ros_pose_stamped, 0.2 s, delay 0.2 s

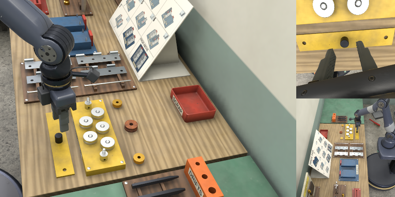R 421 -205 80, 0 -1 -100, 23 -97 1, 40. Base. Camera 367 -879 719, 30 71 -64, 95 -31 10
pose: {position: {x: 0.4209, y: -0.2047, z: 0.0803}, orientation: {x: 0.994, y: 0.114, z: 0.000, w: 0.003}}
gripper: {position: 0.0402}
base: {forward: 0.0000, left: 0.0000, turn_left: 0.000}

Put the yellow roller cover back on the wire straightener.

pose: {position: {x: 0.4124, y: -0.2013, z: 0.0618}, orientation: {x: 0.989, y: 0.151, z: 0.000, w: 0.003}}
